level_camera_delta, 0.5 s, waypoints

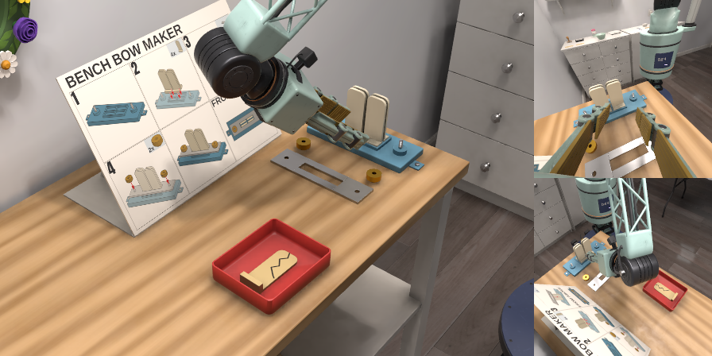R 159 782 1220, 64 63 45, 40 22 -89, 64. Base. Camera 881, 1 60 80, 100 -1 0

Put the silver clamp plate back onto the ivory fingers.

R468508476495549549500 B500500500
